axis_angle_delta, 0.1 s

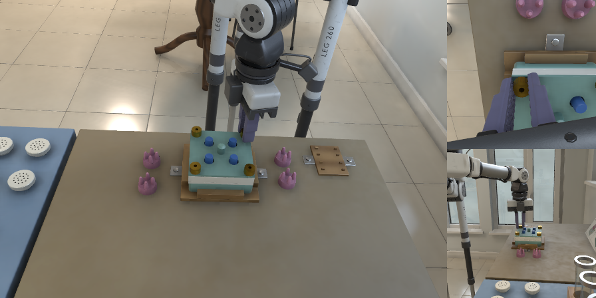R 587 63 67, -1 0 -100, 82 57 0, 16. Base. Camera 1074 155 489, -70 -19 -69, -33 94 8

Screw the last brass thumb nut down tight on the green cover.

position: 0.1 0.1 0.0; rotation: -0.01 -0.02 -1.00 21.5; gripper: 3.1
base: 0.0 0.0 0.0
